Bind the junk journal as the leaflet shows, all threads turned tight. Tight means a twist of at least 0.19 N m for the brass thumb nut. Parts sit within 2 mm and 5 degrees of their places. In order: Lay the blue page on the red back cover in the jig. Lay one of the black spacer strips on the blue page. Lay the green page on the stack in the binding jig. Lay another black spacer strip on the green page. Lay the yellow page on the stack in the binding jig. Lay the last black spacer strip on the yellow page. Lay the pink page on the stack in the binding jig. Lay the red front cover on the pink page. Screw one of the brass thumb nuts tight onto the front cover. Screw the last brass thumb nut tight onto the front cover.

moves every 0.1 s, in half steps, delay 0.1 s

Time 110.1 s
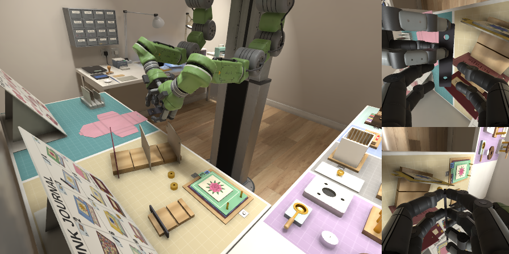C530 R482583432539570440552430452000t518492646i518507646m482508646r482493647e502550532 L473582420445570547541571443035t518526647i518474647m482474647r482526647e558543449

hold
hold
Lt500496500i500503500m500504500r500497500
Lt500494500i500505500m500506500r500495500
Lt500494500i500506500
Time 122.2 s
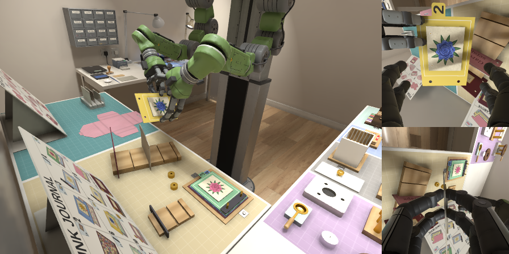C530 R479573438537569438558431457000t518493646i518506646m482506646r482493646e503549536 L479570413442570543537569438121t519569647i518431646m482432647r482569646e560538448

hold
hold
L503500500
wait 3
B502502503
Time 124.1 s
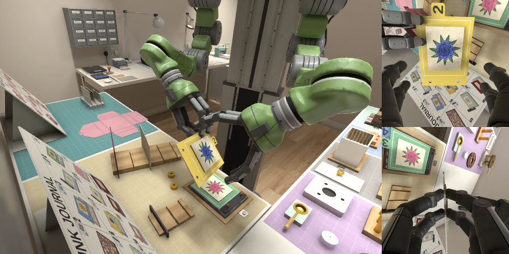C530 R514573366553570451568431475000t518493646i518506646m482506646r482493646e510549466 L522570342432569525553569451121t519569647i518431646m482432647r482569646e590538399

hold
hold
hold
hold
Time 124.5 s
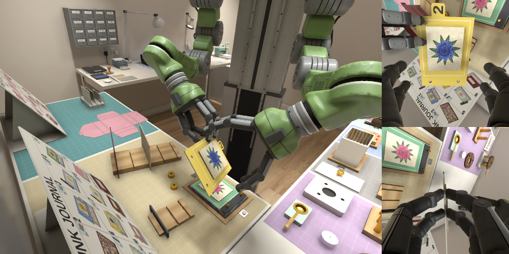C530 R515573366553569451568431476000t518493646i518506646m482506646r482493646e510549466 L523569342432570524553569451121t519569647i518431646m482432647r482569646e590538399

hold
hold
hold
hold
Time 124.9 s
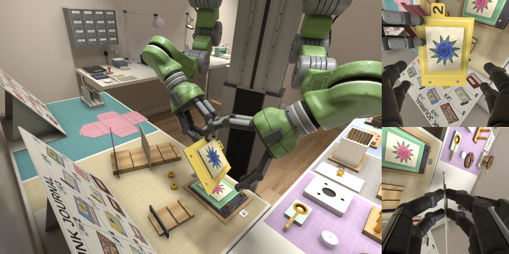C530 R515573365553569452568431476000t518493646i518506646m482506646r482493646e510549465 L523570340432569525554569452121t519569647i518431646m482432647r482569646e590538398

hold
L495502509
L488510507501500502500
L482520509502500504500
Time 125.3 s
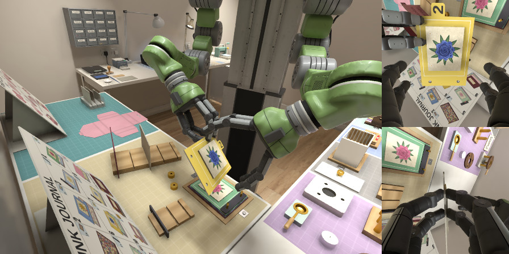C530 R515573365553569451568431476000t518493646i518506646m482506646r482493646e510549465 L522571342432569524553569451121t519569647i518431646m482432647r482569646e590539398

L479524511502500506500
L476526514
L476522514501500502500
L481516512501500502500
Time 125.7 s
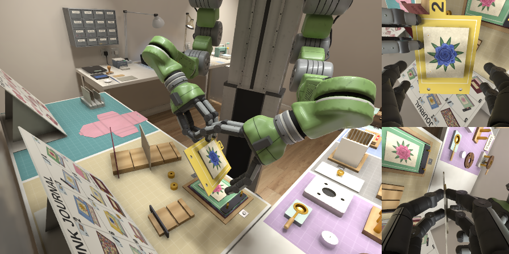C530 R515573365553569451568431476000t518493646i518506646m482506646r482493646e510549465 L517576344430567526551571452121t519569647i518431646m482432647r482569646e589542400

L486512508
L493508505
L499502503
hold
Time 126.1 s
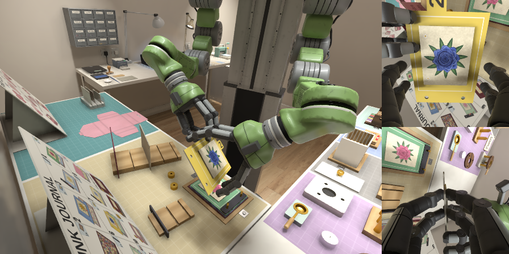C530 R515573365553569451568431476000t518493646i518506646m482506646r482493646e510549465 L515578345430567526551572453121t519569647i518431646m482432647r482569646e588543400

Lt500497500i500503500m500502500r500496500
Lt500495500i500506500m500504500r500494500
L499498503t500495500m500504500r500494500
Li500505500m500504500r500495500
Lt500498500i500505500m500504500r500494500
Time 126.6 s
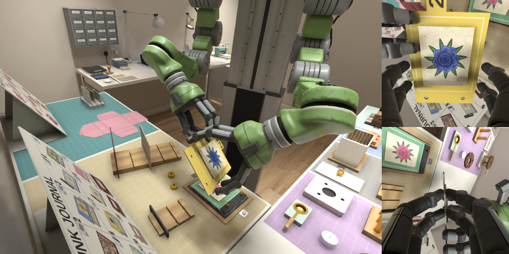C530 R515573365553569451568431476000t518493646i518506646m482506646r482493646e510549465 L515578345430567526551572453110t519563647i518437646m482436647r482562646e588543400

Lt500498500i500505500m500504500r500494500
Lt500497499i500501500m500504499r500500501
Lt500497500m500499500r500500501
Lt500500501i500504501m500502500r500495501
Lt500496501i500510501m500508501r500488501
Lt500495501i500511502m500509502
hold
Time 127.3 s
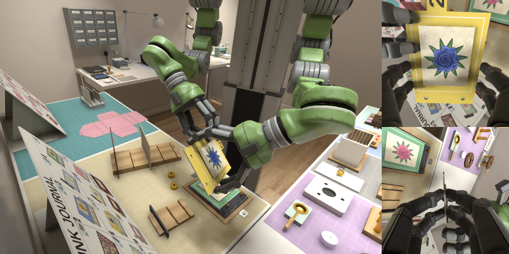C530 R515573365553569451568431476000t518492646i518506646m482506646r482492646e510549465 L514578345430567526551572453104t519560647i518441647m482440647r482560647e588543400

hold
Li500510501m500508501
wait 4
Rt500506497i500491496m500490495r500509496
Rt500499500i500499500m500499500r500501500
Ri500501500m500501500r500499500
Rt500499500i500502500m500502500r500499500
Rt500499499i500502499r500498499
Rt500498500i500502500m500502500r500498500
Rt500493500i500508500m500508500r500493500
Rt500493501
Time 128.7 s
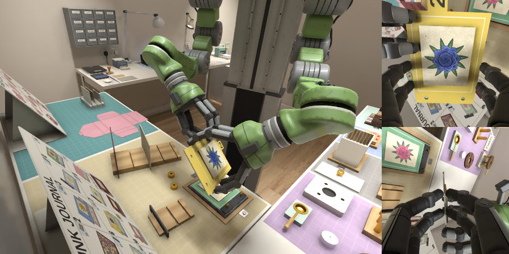C530 R515573365553569451568431476004t518489646i518509646m482509647r482489646e510549465 L515578345430567526551572453104t519561647i518441647m482440647r482560646e588543400

Rt500496501
hold
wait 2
R499498503
R497496503
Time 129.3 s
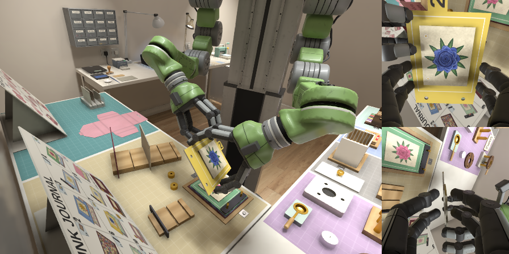C530 R515573365553569451568431476017t518484647i518516646m482516647r482484646e510549465 L514578345430567526551572453104t519561647i518441647m482440647r482560646e588543400

R495490509 L501500502
R489480515 L504504500
R481472521 L506508500499498498500
R475468523 L510514502502494495500
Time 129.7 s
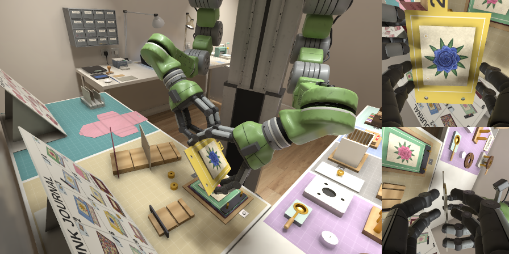C530 R513570367553569451568431476017t518484647i518516646m482516647r482484646e509548466 L515579345430567526551572453104t519561647i518441647m482440647r482560646e588543400

R479470522 L514524512505482487500
R487480516 L516536524507466475500
R493490509 L517548541512454467500
R498494505 L517554551516444461500
